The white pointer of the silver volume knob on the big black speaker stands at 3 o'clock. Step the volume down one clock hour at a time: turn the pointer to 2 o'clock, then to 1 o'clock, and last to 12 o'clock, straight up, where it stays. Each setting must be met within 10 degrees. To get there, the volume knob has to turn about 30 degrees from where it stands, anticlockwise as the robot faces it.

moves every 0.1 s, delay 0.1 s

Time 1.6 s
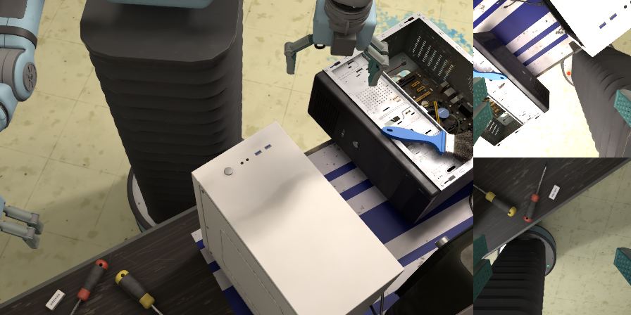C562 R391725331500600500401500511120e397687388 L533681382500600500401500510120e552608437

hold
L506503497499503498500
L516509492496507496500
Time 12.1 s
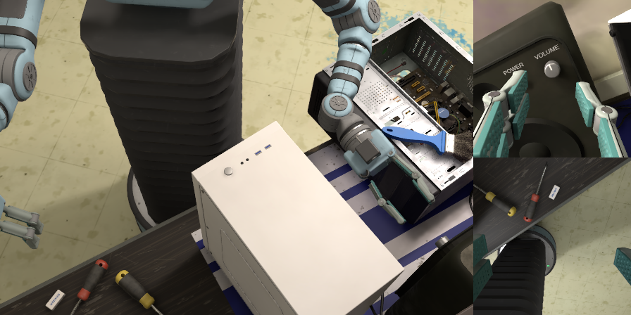C562 R391725331500600500401500511120e397687388 L572726342551500414422543454051e559722450

hold
hold
hold
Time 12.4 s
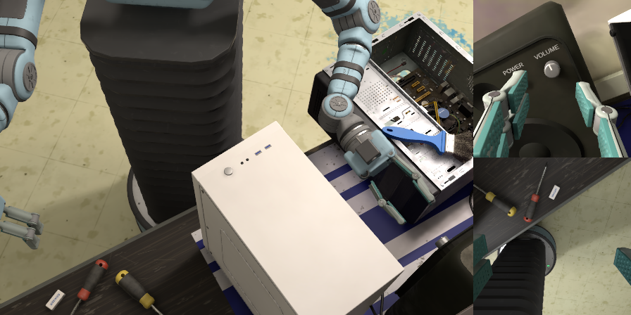C562 R391725331500600500401500511120e397687388 L572726342551500414422543454051e559722449

hold
hold
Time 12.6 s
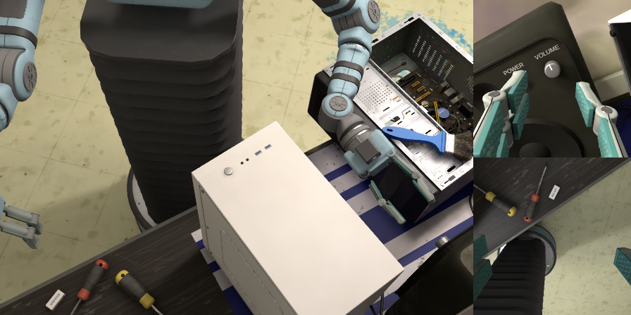C562 R391725331500600500401500511120e397687388 L572726342551500414422543454051e559722450

hold
hold
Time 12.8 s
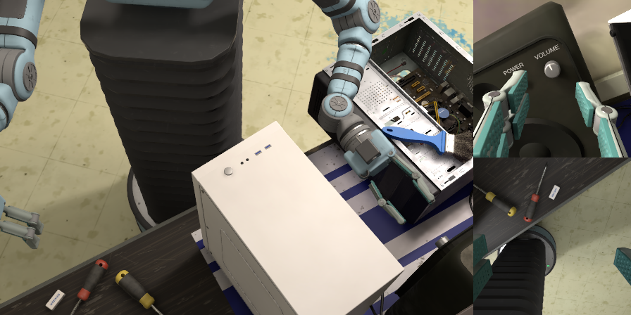C562 R391725331500600500401500511120e397687388 L572726342551500414422543454051e559722450

hold
hold
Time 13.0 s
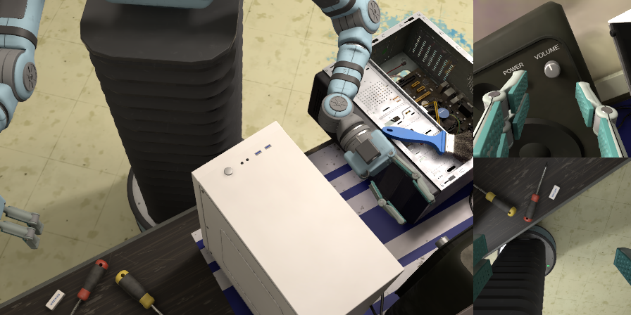C562 R391725331500600500401500511120e397687388 L572726342551500414422543454051e559722450

hold
hold
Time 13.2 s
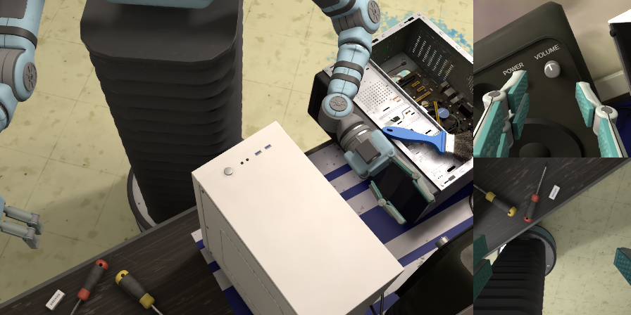C562 R391725331500600500401500511120e397687388 L572726342551500414422543454051e559722450

done
